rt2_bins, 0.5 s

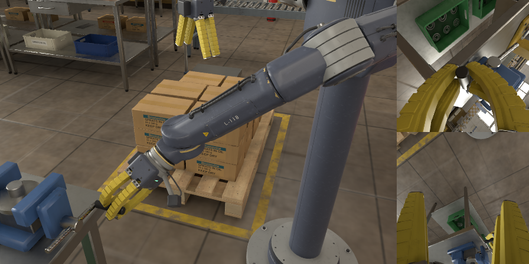R 500 -169 1153, 0 0 -100, 0 100 0, 110. L 885 44 922, 77 -14 -63, 62 43 66, 8. Camera 1024 607 1474, -47 -70 -53, -82 57 -1

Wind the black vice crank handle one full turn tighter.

0 128 128 128 128 128 128 0 131 130 117 126 130 127 188
